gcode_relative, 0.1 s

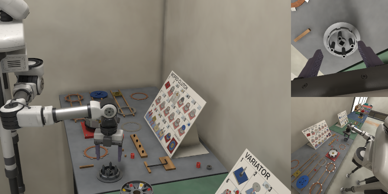R 521 -438 80, -1 1 -100, 93 -36 -1, 76. Base. Camera 270 -1681 903, 28 87 -40, 95 -30 3

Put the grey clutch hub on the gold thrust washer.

G91 G1 X0.0 Y-1.0 Z-1.3 A0.1 B0.0 C-0.2 S76.1
